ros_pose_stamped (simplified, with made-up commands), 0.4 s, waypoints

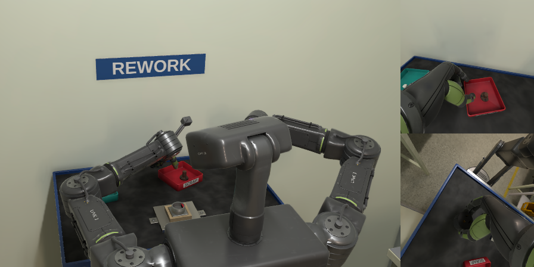R 480 -240 66, 53 -3 -85, -84 9 -53, 40, tips 15 17 124, 24 73 125, 6 71 125, -10 43 56, -22 42 51. L 650 -27 77, 29 -48 -83, -85 -52 0, 21, tips 15 -22 124, 15 -72 125, 7 -44 71, -10 -40 62, -21 -40 57. Base. Camera -624 340 867, 84 -31 -45, -32 -95 6
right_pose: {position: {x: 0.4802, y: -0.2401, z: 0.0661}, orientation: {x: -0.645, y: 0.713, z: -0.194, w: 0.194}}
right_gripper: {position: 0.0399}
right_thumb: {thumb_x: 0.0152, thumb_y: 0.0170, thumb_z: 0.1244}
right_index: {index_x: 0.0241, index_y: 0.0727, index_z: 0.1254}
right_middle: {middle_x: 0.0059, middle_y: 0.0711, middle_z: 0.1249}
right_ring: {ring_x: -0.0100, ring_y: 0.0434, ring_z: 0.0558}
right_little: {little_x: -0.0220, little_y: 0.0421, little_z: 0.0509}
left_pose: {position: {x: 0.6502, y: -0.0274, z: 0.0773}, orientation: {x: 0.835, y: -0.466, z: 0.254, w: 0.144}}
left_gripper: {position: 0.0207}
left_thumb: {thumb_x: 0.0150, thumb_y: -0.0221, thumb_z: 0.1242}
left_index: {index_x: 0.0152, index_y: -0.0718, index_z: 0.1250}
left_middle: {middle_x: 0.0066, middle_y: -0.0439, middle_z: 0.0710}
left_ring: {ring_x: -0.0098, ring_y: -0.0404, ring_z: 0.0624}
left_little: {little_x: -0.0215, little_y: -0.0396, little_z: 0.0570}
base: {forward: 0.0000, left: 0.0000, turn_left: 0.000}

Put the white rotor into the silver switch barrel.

right_pose: {position: {x: 0.4805, y: -0.2395, z: 0.0664}, orientation: {x: -0.645, y: 0.713, z: -0.194, w: 0.194}}
right_gripper: {position: 0.0250}
right_thumb: {thumb_x: 0.0174, thumb_y: 0.0409, thumb_z: 0.1195}
right_index: {index_x: 0.0228, index_y: 0.0592, index_z: 0.1224}
right_middle: {middle_x: 0.0058, middle_y: 0.0613, middle_z: 0.1215}
right_ring: {ring_x: -0.0101, ring_y: 0.0437, ring_z: 0.0556}
right_little: {little_x: -0.0217, little_y: 0.0421, little_z: 0.0511}
left_pose: {position: {x: 0.6257, y: 0.1290, z: 0.0739}, orientation: {x: 0.916, y: -0.286, z: 0.267, w: 0.088}}
left_gripper: {position: 0.0204}
left_thumb: {thumb_x: 0.0148, thumb_y: -0.0224, thumb_z: 0.1243}
left_index: {index_x: 0.0152, index_y: -0.0715, index_z: 0.1249}
left_middle: {middle_x: 0.0066, middle_y: -0.0438, middle_z: 0.0734}
left_ring: {ring_x: -0.0098, ring_y: -0.0404, ring_z: 0.0655}
left_little: {little_x: -0.0209, little_y: -0.0389, little_z: 0.0593}
base: {forward: 0.0001, left: 0.0000, turn_left: 0.000}
